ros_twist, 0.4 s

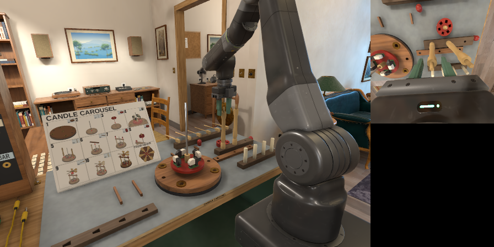R 539 -170 1082, 0 0 -100, 1 -100 0, 44. Base. Camera -129 443 1319, 82 -49 -31, -53 -85 -4

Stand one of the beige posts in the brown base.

twist: {linear: {x: 0.001, y: -0.001, z: -0.038}, angular: {x: 0.00, y: 0.00, z: 0.00}}
gripper: {position: 0.044}
cmd_vel: {linear: {x: 0.000, y: 0.000}, angular: {z: 0.000}}
